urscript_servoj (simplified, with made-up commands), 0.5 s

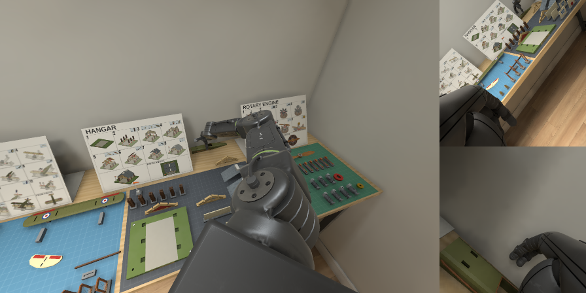R joints 51 75 -81 61 51 -27 63, 481 -670 856, 7 -8 -99, 71 -70 10, 70, tips 12 -2 105, 20 80 105, 6 81 106, -8 34 55, -18 32 50. L joints 83 114 -88 113 126 -69 -69, 301 448 1044, 0 0 -100, -50 87 0, 22, tips 12 -15 104, 13 -64 105, 5 -37 62, -8 -34 55, -18 -33 50. Torso joints 773. Base. Head -63 41. Camera 89 -76 1451, 34 -67 -66, -89 -45 0
right: servoj([0.8836, 1.3048, -1.4207, 1.0632, 0.8906, -0.4795, 1.1022])
right: rq_move(33)
right: set_thumb([0.012, -0.002, 0.105])
right: set_index([0.020, 0.080, 0.105])
right: set_middle([0.006, 0.081, 0.106])
right: set_ring([-0.008, 0.034, 0.055])
right: set_little([-0.018, 0.032, 0.050])
left: servoj([1.4441, 1.9886, -1.5322, 1.9647, 2.1914, -1.2054, -1.2122])
left: rq_move(184)
left: set_thumb([0.012, -0.015, 0.104])
left: set_index([0.013, -0.064, 0.105])
left: set_middle([0.005, -0.037, 0.062])
left: set_ring([-0.008, -0.034, 0.055])
left: set_little([-0.018, -0.033, 0.050])
set_torso([0.773])
set_base([0.000, 0.000, 0.0000])
set_head([-1.1070, 0.7186])

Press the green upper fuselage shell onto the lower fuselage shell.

right: servoj([0.8738, 1.2846, -1.4210, 1.0414, 0.8808, -0.4697, 1.1126])
right: rq_move(34)
right: set_index([0.020, 0.081, 0.105])
right: set_middle([0.005, 0.080, 0.105])
left: servoj([1.4439, 1.9876, -1.5322, 1.9641, 2.1912, -1.2053, -1.2118])
left: rq_move(183)
left: set_little([-0.018, -0.033, 0.049])
set_base([0.000, 0.000, -0.0002])
set_head([-1.1052, 0.7184])
